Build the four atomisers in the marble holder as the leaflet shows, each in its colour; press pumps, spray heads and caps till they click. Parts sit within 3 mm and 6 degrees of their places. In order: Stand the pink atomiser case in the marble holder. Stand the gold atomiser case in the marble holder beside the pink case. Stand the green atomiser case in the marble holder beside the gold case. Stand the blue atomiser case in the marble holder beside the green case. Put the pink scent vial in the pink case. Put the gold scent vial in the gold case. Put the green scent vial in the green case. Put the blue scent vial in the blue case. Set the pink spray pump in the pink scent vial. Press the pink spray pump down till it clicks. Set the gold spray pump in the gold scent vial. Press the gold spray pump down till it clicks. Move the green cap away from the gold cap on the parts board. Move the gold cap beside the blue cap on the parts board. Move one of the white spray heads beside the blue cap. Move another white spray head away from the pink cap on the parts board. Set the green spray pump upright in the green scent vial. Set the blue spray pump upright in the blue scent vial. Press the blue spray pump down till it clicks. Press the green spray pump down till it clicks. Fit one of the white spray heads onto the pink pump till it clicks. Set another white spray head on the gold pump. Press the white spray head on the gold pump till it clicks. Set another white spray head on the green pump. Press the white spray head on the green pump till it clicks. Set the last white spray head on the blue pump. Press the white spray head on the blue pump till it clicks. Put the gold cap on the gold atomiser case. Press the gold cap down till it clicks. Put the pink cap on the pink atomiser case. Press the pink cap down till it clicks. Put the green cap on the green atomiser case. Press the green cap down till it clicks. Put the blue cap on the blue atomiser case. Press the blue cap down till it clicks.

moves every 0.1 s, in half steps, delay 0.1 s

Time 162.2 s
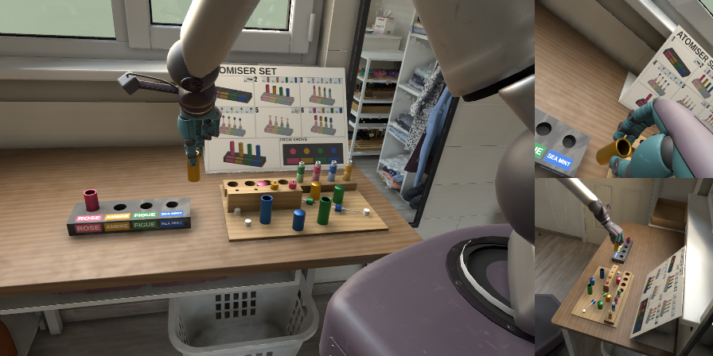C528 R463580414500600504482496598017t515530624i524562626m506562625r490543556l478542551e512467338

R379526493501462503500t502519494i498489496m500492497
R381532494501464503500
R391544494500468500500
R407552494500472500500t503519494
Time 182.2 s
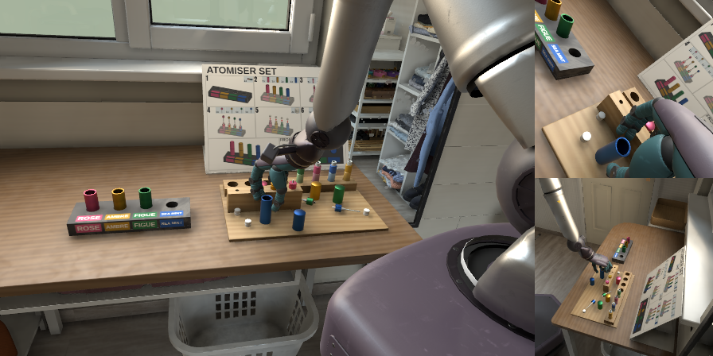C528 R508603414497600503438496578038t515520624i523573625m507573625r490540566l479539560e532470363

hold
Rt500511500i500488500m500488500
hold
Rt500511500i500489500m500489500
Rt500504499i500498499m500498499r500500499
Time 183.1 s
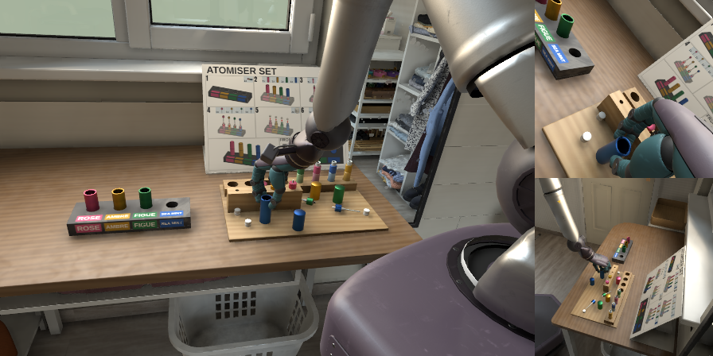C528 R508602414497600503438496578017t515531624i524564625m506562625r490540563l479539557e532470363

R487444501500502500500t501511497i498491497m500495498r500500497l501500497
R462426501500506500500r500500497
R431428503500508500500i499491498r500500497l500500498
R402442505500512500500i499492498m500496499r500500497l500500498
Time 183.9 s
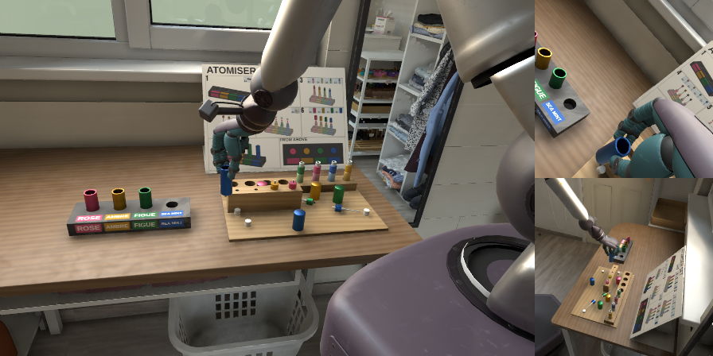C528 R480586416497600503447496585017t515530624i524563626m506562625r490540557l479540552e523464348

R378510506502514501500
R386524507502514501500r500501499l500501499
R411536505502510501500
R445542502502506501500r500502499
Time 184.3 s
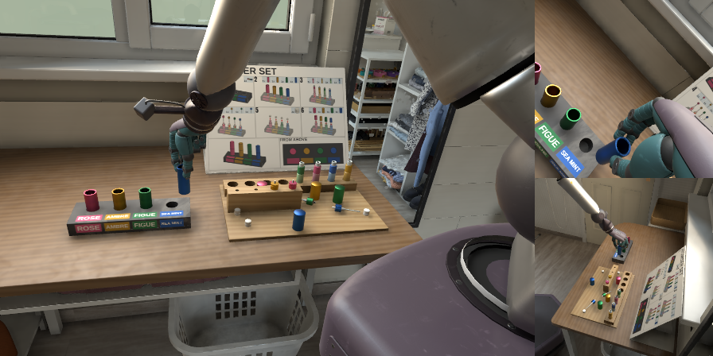C528 R459590417498600503454496589017t515530624i524563626m506562625r490541557l478541551e506474342

R478534501
R496518500
hold
hold
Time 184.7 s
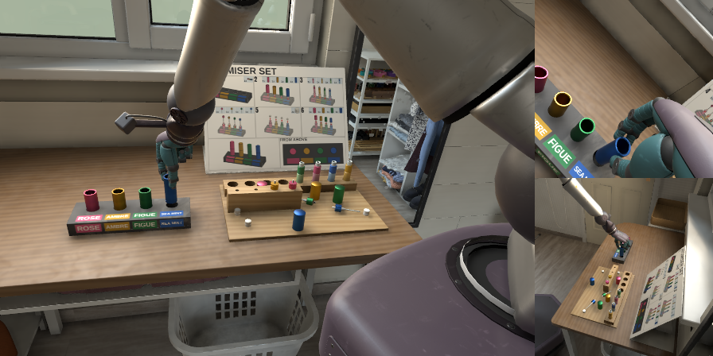C528 R456595418497600504455495589017t515530624i524563626m506562625r490542556l478541551e502478341

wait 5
R504500500
R504506500499502502500
R504510500
R503512499
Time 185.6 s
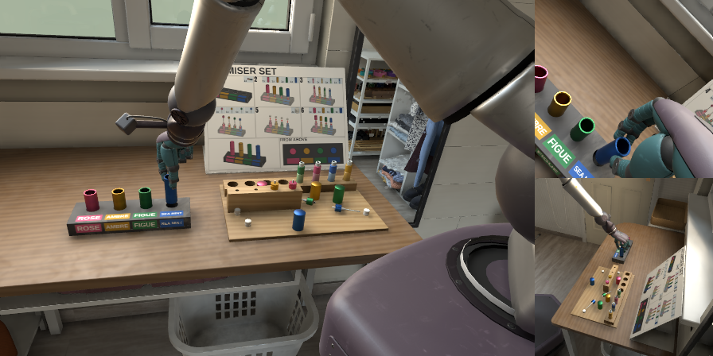C528 R456596418497600504456495590017t515530624i524563626m506562625r490542556l478541551e501479342

R503510499
R503512499
R503512499
R503512499
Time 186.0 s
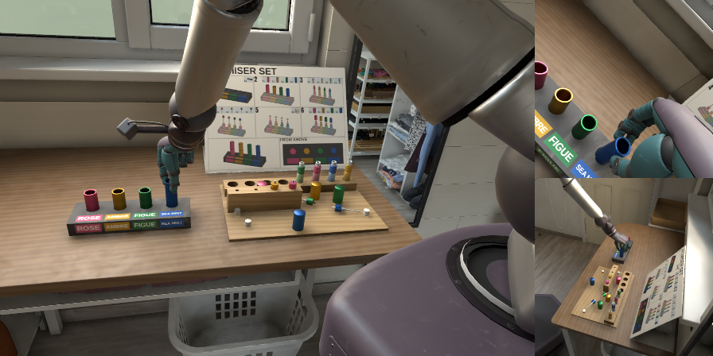C528 R456598418497600504456495590017t515530624i524563626m506562625r490542556l478541551e500481342

R503512499
R503512499
R503512499
R503510499
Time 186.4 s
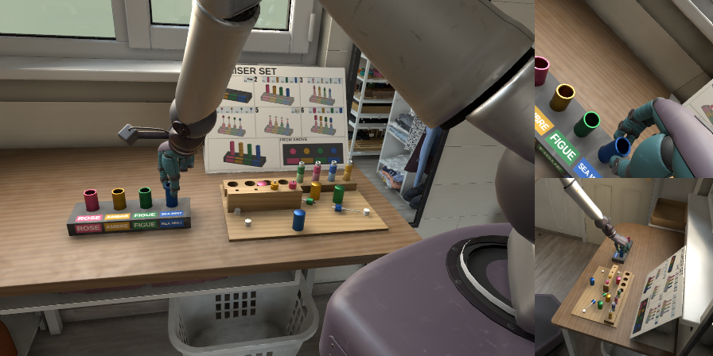C528 R456601418497600504456495590017t515530624i524563626m506562625r490542556l478541551e499483342

R503510499
R503508499
hold
hold
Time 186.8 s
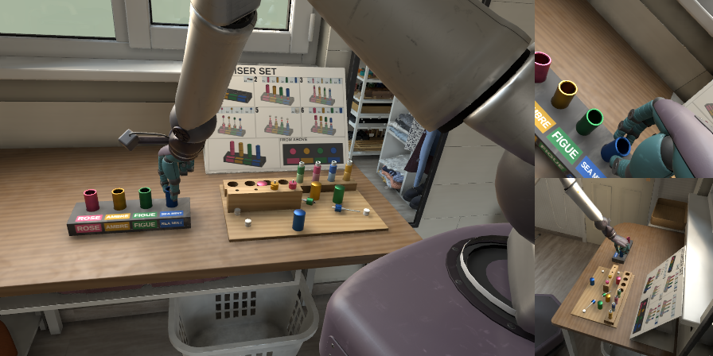C528 R456603418497600504456495590017t515530624i524563626m506562625r490542556l478541551e498484342

Rm500497499
Rt501505499i499496499m500499500
R502498501t500499500i500501500m500501500
Rt500497500i500503500m500503500
Rt500496500i500505500m500504500
Rt500496500m500504500
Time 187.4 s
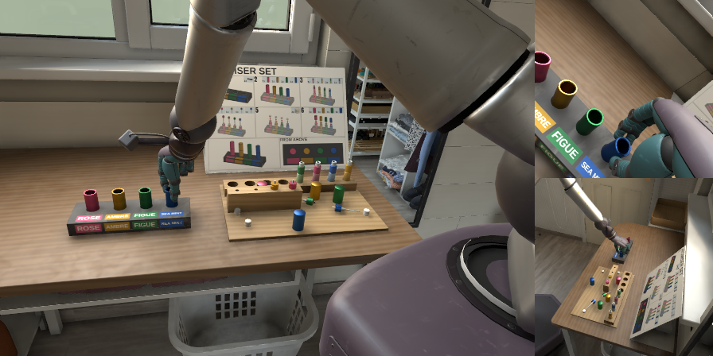C528 R456603418497600504456495590022t515528624i524566626m506564625r490542556l478541551e498484343

Rt500498500i500503500m500504500r500499502l500499501
Rt500499500m500503500r500497503l501497503
Rt500499500r500499506l500498505
R503496499r500499504l500499503
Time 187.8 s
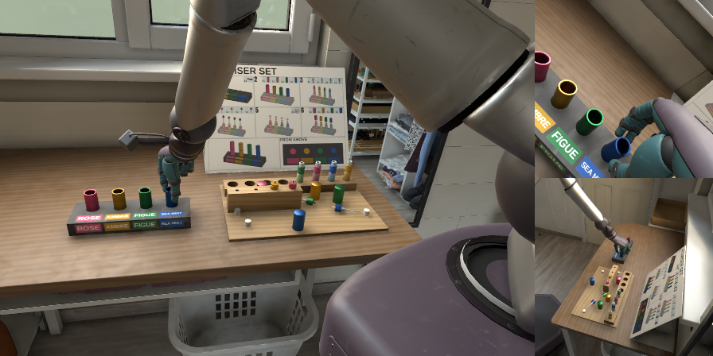C528 R456603418497600504456495590029t515525624i524569626m506569625r490540559l479539553e498484343

Rr500500503l500500502
R503480499r500500502l501500502
R503460499r500500502
R519434506500502500500r500500502
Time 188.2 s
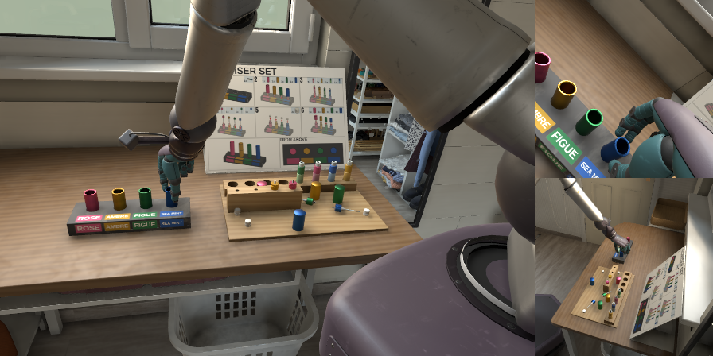C528 R456601418497600504456495590029t514525624i524569626m506569625r490540563l479539557e500482342

R541416516500506500500r500500502l500500502
R570418530500512500500r500500502
R598432540500516500500
R614452549500518500500l500500501
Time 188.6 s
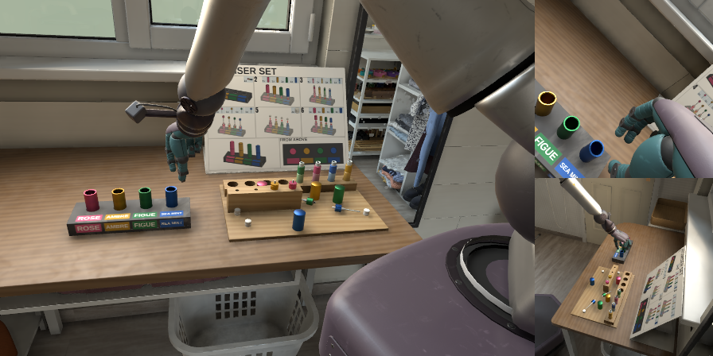C528 R464587421497600504460495592030t514525624i524569626m506569625r490540565l479539559e510471343

R621466553500520500500
R623476553500520500500
R626482552501522498500
R626486552501522498500
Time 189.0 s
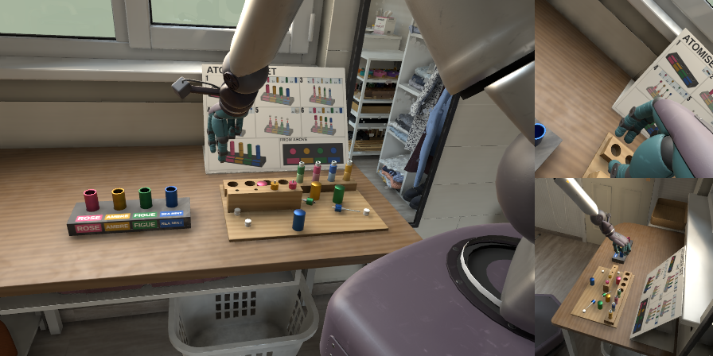C528 R486581431497600504472495596030t514525624i524569626m506569625r490540566l478539559e520466348

R626492552501522498500
R625496554502522501500
R627500555502520501500
R627504555500520500500
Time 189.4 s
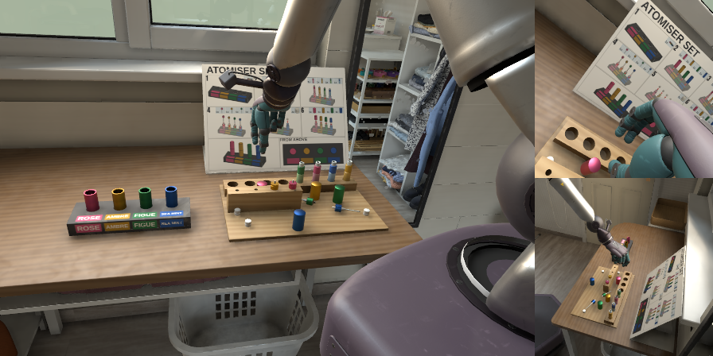C528 R508580441499600505485495599030t514525624i524569626m506569625r490540566l478539559e529465354

R626510552501520498500
R622518551501518498500
R614526549503516499500
R590534539502512501500
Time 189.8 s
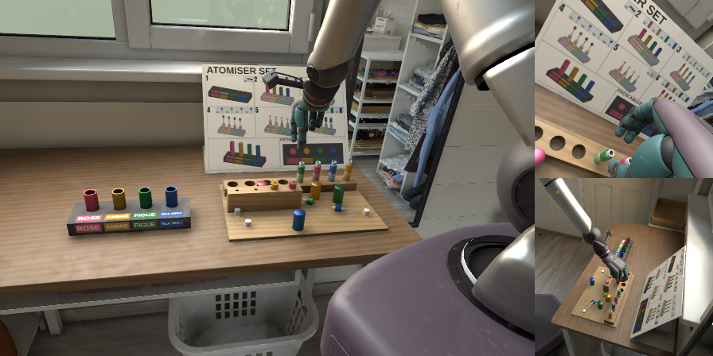C528 R531583451500600506497494600030t514525624i524569626m506569625r490540566l478539559e539467363

R558540523500508500500
R526532509500504500500
hold
hold
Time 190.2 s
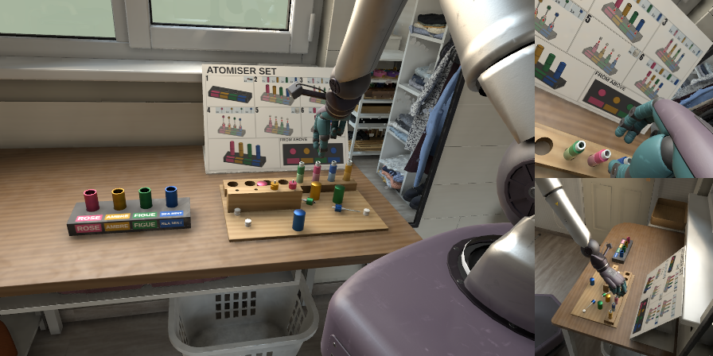C528 R541589455500600506502494600030t514525624i524569626m506569625r490540566l478539559e542471368

hold
hold
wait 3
R499500497
hold
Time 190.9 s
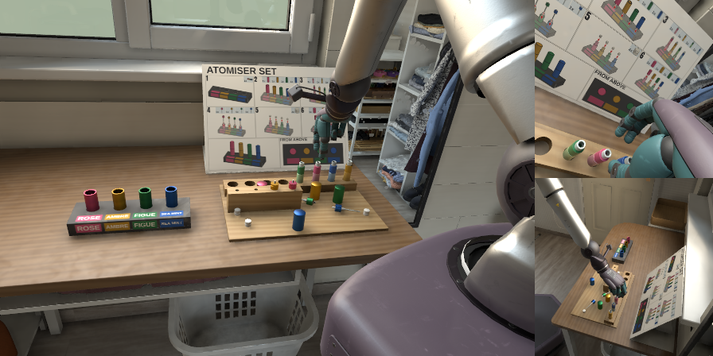C528 R541589455500600506502494600030t514525624i524569626m506569625r490540566l478539559e541471368

hold
hold
R503512499500502500500
R502526501
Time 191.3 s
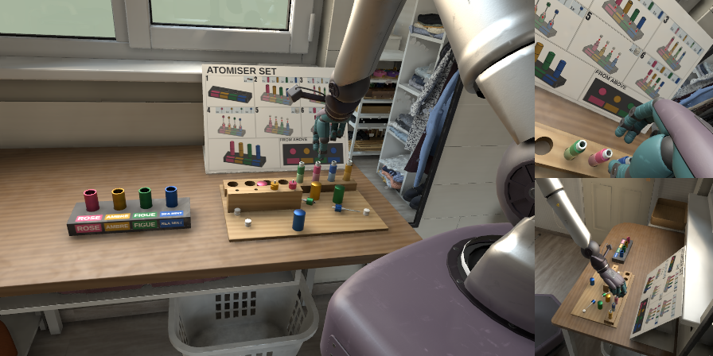C528 R540590455500600506502494600030t514525624i524569626m506569625r490540566l478539559e541472368

R500542500
R500546500
R501540498
R501530498
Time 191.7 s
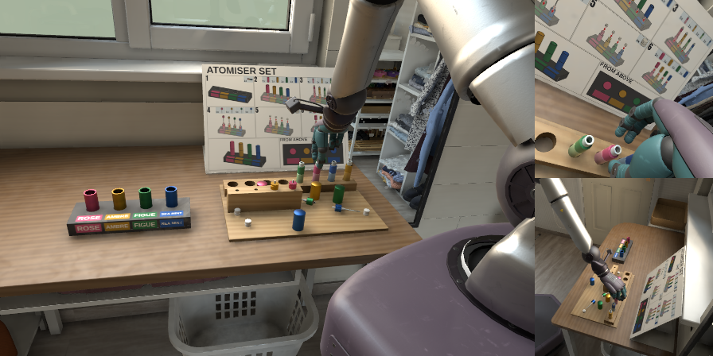C528 R540598455500600506503494600030t514525624i524569626m506569625r490540566l478539559e538477372

R501516498
R501506498
hold
hold
Rt501511500i500487500m500488500
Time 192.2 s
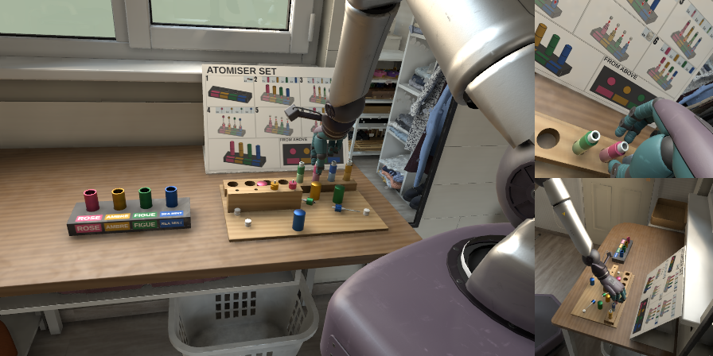C528 R540600455500600506503494600030t514525624i524569626m506569625r490540566l478539559e537479373

hold
Rt500511500i500493499m500492499
Rt500501500i500497499m500496499
Rt501504498i499495498
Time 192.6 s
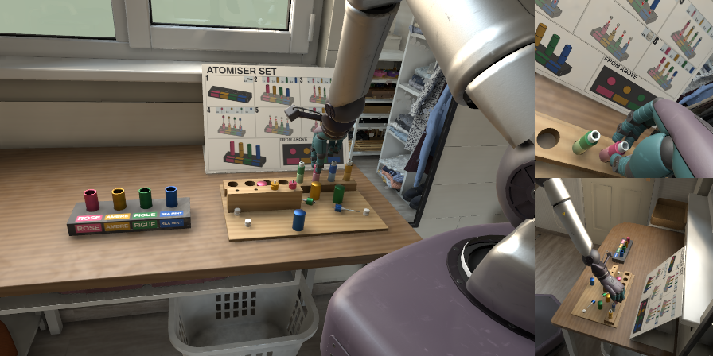C528 R540600455500600506503494600012t515533625i524560626m506559625r490540566l478539559e537479373

Rt501510496i498491498m500494498r500500497l501501498
Rt501511496i498493498
Rt501512497r500500497l501501497
R501486498i499493498r500500497
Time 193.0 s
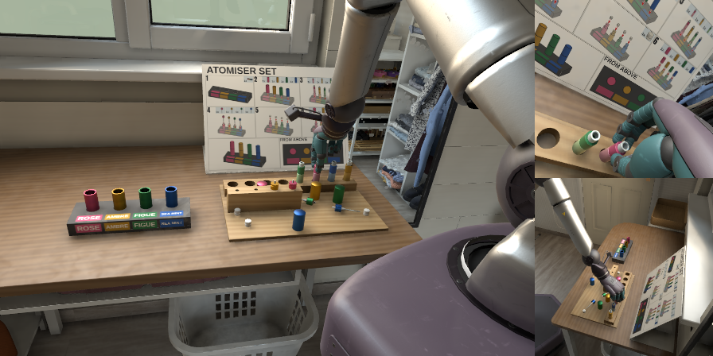C528 R540600455500600506503494600010t515533624i523558626m506558625r490540563l479540557e537479373

R501462498r500500497l500500498
R503428499r500500497l500500498
R503398499
R483390493500498500500r500501497l500501498
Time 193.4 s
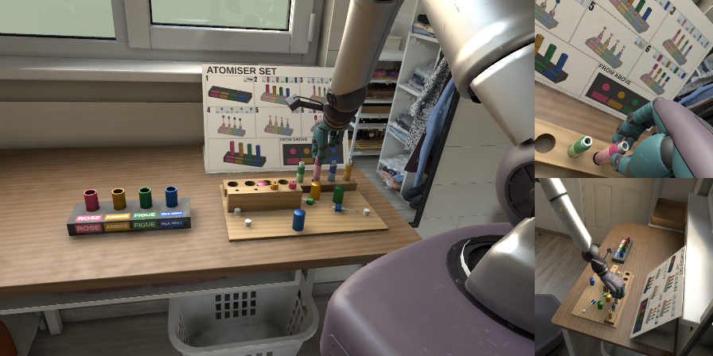C528 R540589455500600506503494600010t515533624i524558626m506558625r490540560l479540555e541471368

R450402480500494500500
R416430468500490500500
R391456459500486500500r499501498l500501498
R380474454500486500500
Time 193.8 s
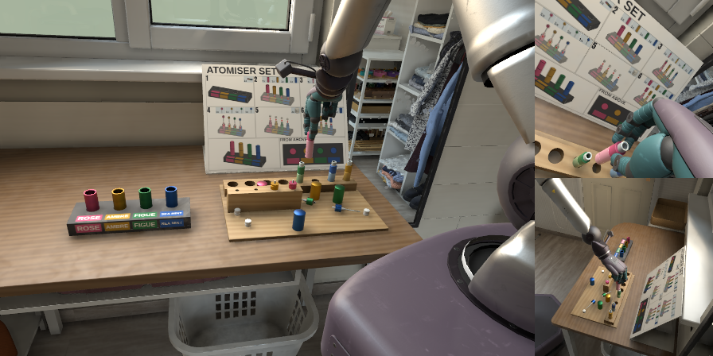C528 R528575451500600506498494600010t515533624i524558626m506558625r490541557l478541553e538463358

R375482452500484500500
R376486450500484500500t502511497r500502499l500500499
R375490452500482500500
R375492452500482500500
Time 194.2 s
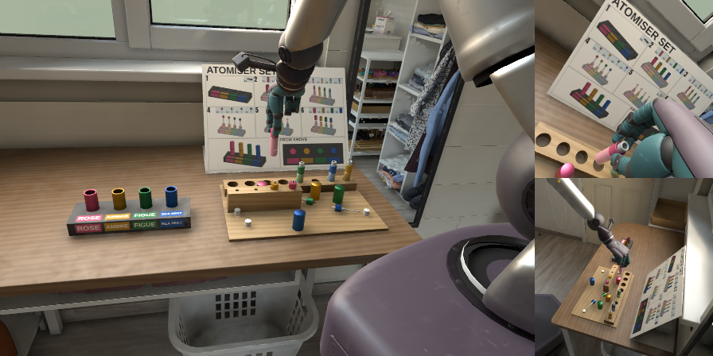C528 R505573442499600506487494599010t515533624i524558626m506558625r490543556l478542551e527462349

R377494453500482500500
R377496453500482500500
R377498453500482500500
R377498453499482502500
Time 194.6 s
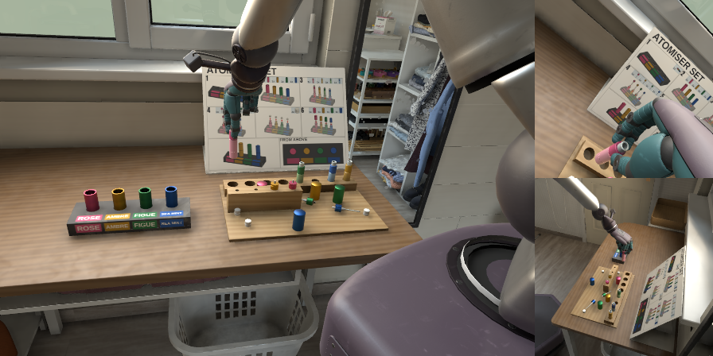C528 R482572434499600506476494597010t515533624i524558626m506558625r490543556l478542551e518464343

R375500452499480502500
R377502453499480502500
R377502453500482500500e461526485
R377504453500482500500
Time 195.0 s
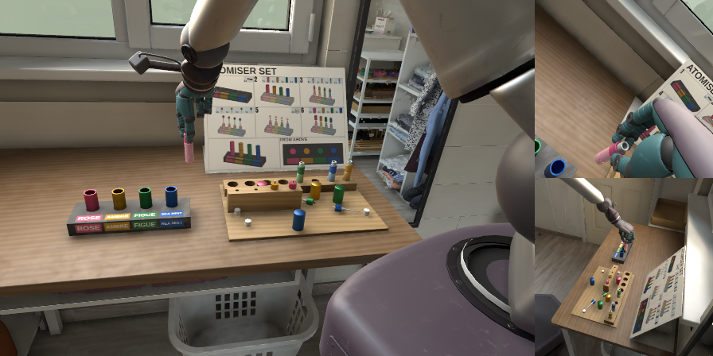C528 R459573425498600505465494593010t515533624i524558626m506558625r490543556l478542551e510468339

R375506452500482500500
R377510453501482503500
R377512453501484503500
R381518453499486502500
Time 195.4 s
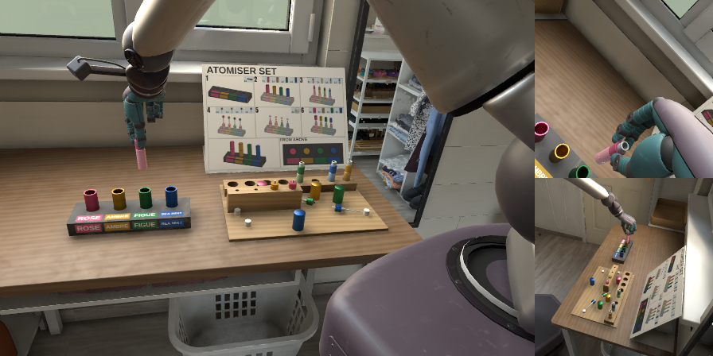C528 R436575417497600505455494589010t515533624i524558626m506558625r490543556l478542551e502475337

R386522457500486500500
R407530464500488500500
R439536476
R469530486
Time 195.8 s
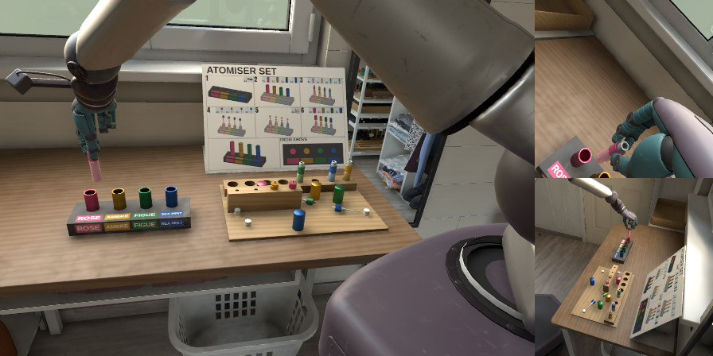C528 R418580410498600505448495586010t515533624i524558626m506558625r490543556l478542551e495485336

R491516496
R501504498
hold
hold
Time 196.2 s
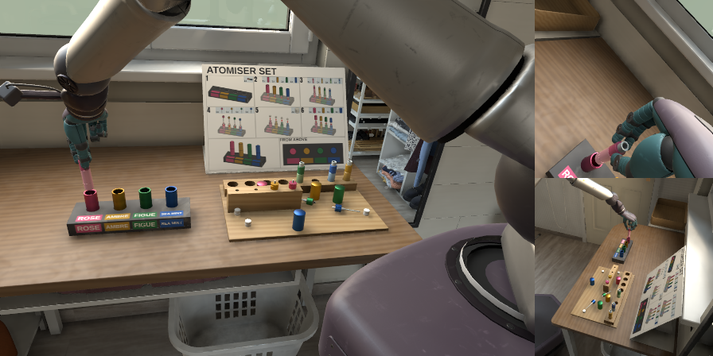C528 R416582410497600505448494585010t515533624i524558626m506558625r490543556l478542551e493487336

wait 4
R504496500t503511496
hold
hold
hold
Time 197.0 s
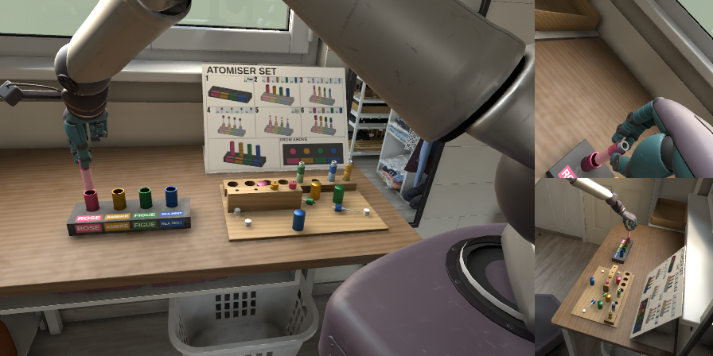C528 R416582410497600505448494585010t516533624i524558626m506558625r490543556l478542551e493487336

R503500499
R503504499501498503500
R504508500500498504500
R504510500501500507500
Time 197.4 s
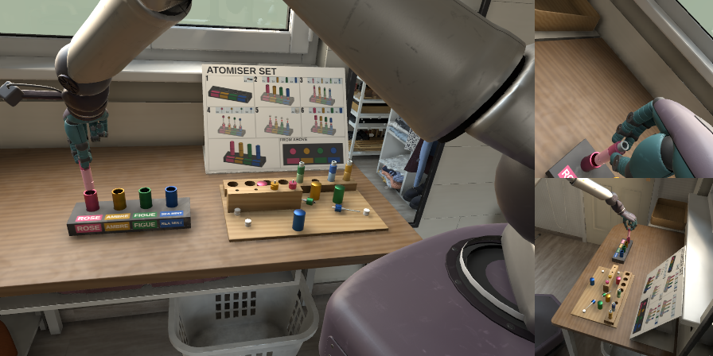C528 R416583410496600505448494585010t516533624i524558626m506558625r490543556l478542551e493487336

R504510500
R503510499
R503512499
R503512499
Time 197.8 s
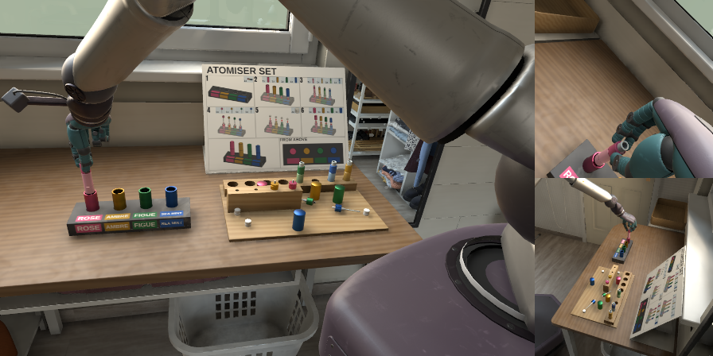C528 R416585410494600506448492585010t516533624i524558626m506558625r490543556l478542551e493488336

hold
R502502501t501511497m500496498
hold
hold
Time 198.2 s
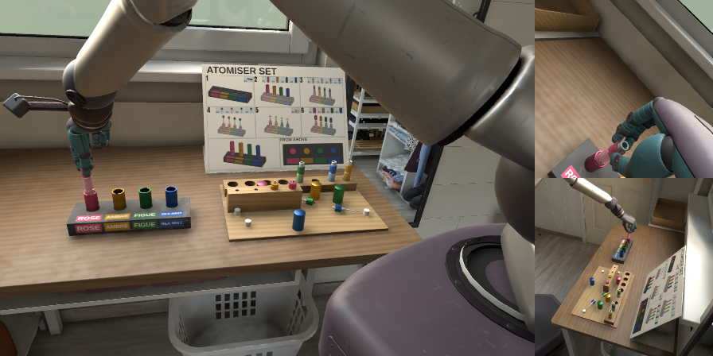C528 R416587410494600506448492585010t516533624i524558626m506558625r490543556l478542551e492489336

hold
R503512499
R503526497
R503542497
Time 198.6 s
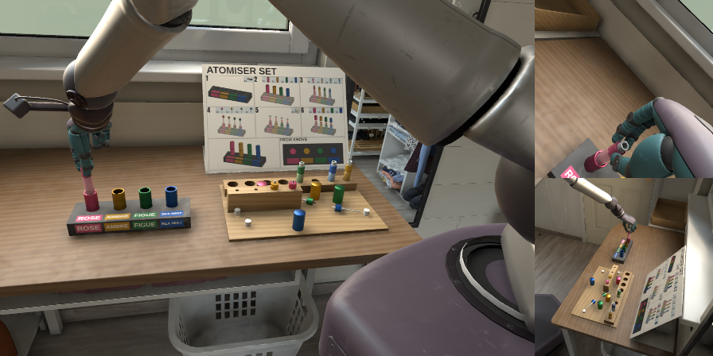C528 R416588410494600506448492585010t516533624i524558626m506558625r490543556l478542551e492490336

R503544499
R503542499
R503532499
R504520500
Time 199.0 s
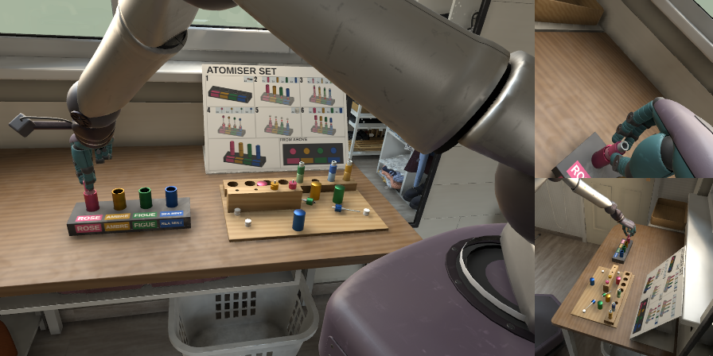C528 R416596410494600506448492585010t516533624i524558626m506558625r490543556l478542551e489495336

R503510499500500500500
hold
hold
Rt500508497i499494498m500498499
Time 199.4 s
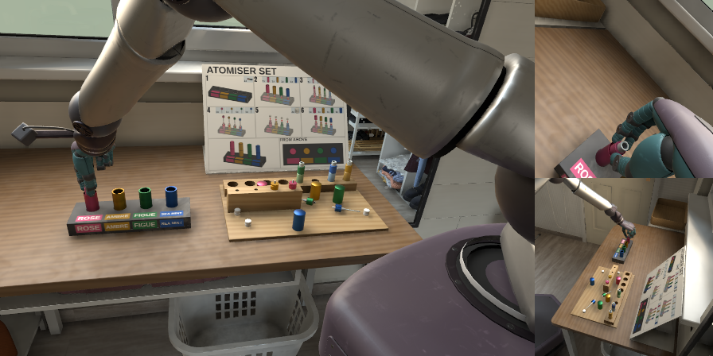C528 R417598410494600506448492585010t516533624i524558626m506557625r490543556l478542551e489496336

Rt500503499i500498499m500499500
R504498500t500499500i500501500m500501500
R504494500t501497500i500504500m500503500
R504478500t501495500i500505500m500505500
